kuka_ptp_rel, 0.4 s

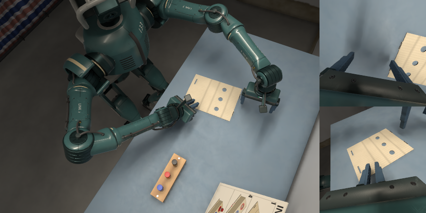R joints 113 42 -126 118 125 -14 145, 421 -14 45, 15 77 -62, 98 -19 0, 13. L joints 100 6 -109 38 -72 83 -50, 641 113 48, 7 1 -100, -98 -17 -7, 104. Torso joints 244. Base. Camera 638 -380 907, -35 28 -89, 80 59 -12

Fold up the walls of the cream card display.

R: PTP_REL {A1 -1.80, A2 -2.29, A3 -2.20, A4 0.22, A5 -2.02, A6 3.99, A7 0.38}
L: PTP_REL {A1 -0.95, A2 3.19, A3 -0.72, A4 6.35, A5 -1.11, A6 -3.04, A7 2.91}
